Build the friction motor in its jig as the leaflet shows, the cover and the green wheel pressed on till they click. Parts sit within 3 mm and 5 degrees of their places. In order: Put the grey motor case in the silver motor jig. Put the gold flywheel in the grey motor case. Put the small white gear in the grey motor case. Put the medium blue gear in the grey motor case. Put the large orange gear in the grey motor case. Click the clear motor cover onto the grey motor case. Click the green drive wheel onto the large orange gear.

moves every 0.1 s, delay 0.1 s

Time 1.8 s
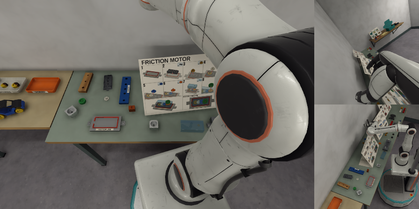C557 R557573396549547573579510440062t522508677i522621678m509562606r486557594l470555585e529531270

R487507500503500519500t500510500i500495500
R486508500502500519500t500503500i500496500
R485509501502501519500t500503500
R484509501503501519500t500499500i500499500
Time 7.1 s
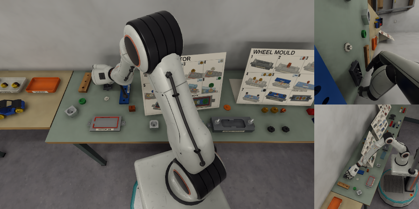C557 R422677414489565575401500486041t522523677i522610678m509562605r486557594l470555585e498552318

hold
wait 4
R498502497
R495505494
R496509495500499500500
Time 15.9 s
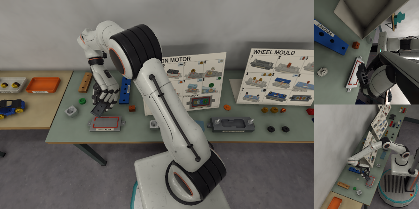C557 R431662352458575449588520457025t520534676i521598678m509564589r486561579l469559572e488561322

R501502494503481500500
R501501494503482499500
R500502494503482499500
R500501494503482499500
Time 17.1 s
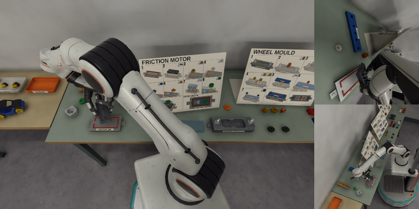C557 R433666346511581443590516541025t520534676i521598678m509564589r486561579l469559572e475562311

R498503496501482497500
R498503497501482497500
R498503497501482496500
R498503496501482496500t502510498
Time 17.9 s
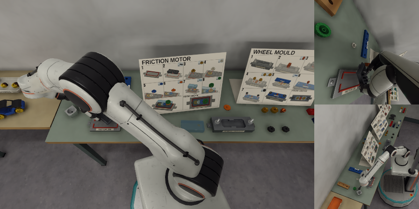C557 R433670345549577460556507582025t521534676i521598678m509564589r486561579l469559572e468564302

R498504496500482495500
R497505495500483494500
R497505495500483494500
R498505495500483494500
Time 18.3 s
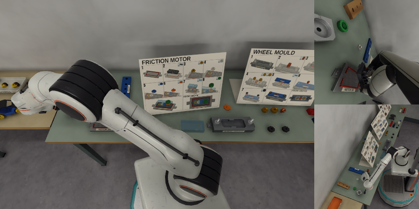C557 R432672344565572475532504595025t521534676i521598678m509564589r486561579l469559572e465564297

R499505495500484495500
R498505494500485495500
R499505494501488497500
R501505495501491498500
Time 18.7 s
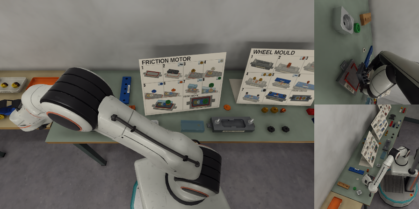C557 R432674343575565493507502600025t521534676i521598678m509564589r486561579l469559572e463564291

R502506496501495500500t500510498
R501506497501498502500
R501503499
hold
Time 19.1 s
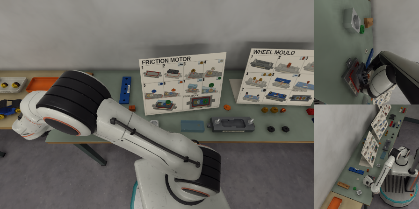C557 R432677342576566498502501600025t521534676i521598678m509564589r486561579l469559572e463564289

R501500500500500501500
hold
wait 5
R502499499
R503499497500499500500
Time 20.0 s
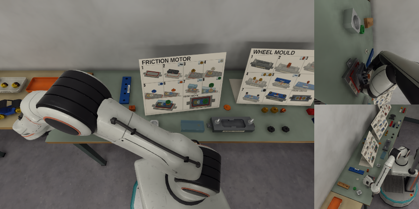C557 R432677342575566498502501600025t521534676i521598678m509564589r486561579l469559572e463564289

R504499496499498500500
R504499496
R503500497500499500500
R501502498
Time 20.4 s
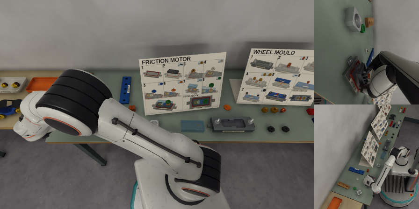C557 R433677341575566499500502600025t521534676i521598678m509564589r486561579l469559572e464562288

R501503499
R501504500
R501504500
R501504500t499510498i502489498
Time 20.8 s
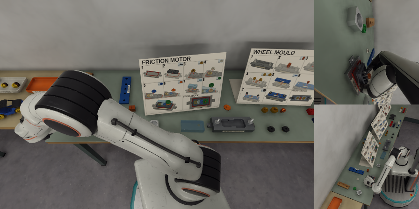C557 R433679341575566499500501600025t521534676i521598678m509564589r486561579l469559572e463563288

R501504500
R501504500
R501503500
R501502499
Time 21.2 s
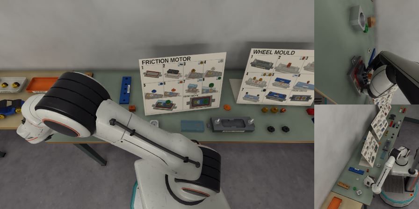C557 R433681341575566499500501600025t520534676i521598678m509564589r486561579l469559572e462564289

R501499500
hold
hold
hold
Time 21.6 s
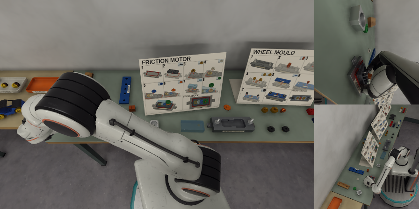C557 R433681341575566499500501600025t519534676i521598678m509564589r486561579l469559572e462564289

hold
Rt502510498
Rt501506499i501493499
R501499499t500501500i500499500
Rt499499500i500501500
Rt499499500i500502500
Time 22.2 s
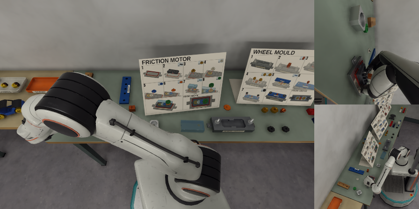C557 R433681341575566499500501600027t520533677i521599679m509564589r486561579l469559572e462564289

Rt500498500i500502500
Rt500498500i500503500
Rt501493500i501508500m500499505r500498503l501498503
Rt501491500i500513499m500499508r500499505l500498505
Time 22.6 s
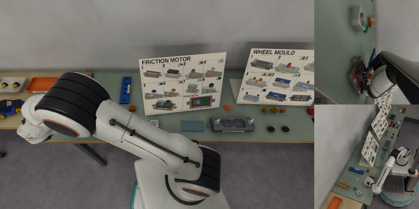C557 R433681340575566499500501600031t519531677i521602679m509564590r486561580l469559572e462564288

Rm500500508r500496507l501496506
Rt501497500i500503500m500500508r500498508l501499507
Ri500498500m500499507r500499506l501500505
Rm500499506r500501505l500501504
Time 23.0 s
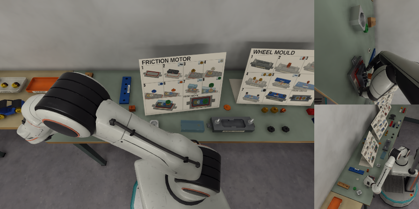C557 R433681341575566499500501600043t521523677i521613678m509563601r486557589l470556581e462564288

Rr500500503
Ri500499500r500500502l500500502
R501497500r500500501
R501491500r500500501l501499501
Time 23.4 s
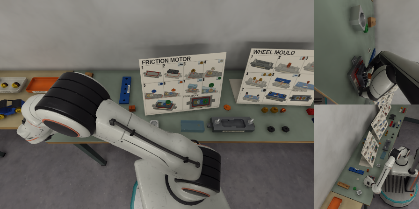C557 R433681341575566499500501600042t521523677i521610678m509562605r486557593l469556584e462564288

R501484500
R501478500
R502476500
R502479499
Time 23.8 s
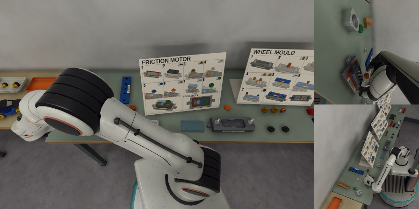C557 R433674341575566500499501600042t521522677i521610678m509562605r486557594l470555585e465561288

R501485499
hold
hold
hold
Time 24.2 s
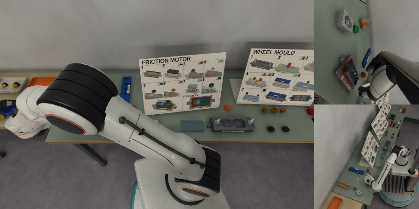C557 R433669341575566499500501600042t521522677i521610678m509562605r486557594l470555585e468558287

R501499500
Ri500501500
Rt500493502i499509502
Rt500480502i500522502
Rt500472500i500529499
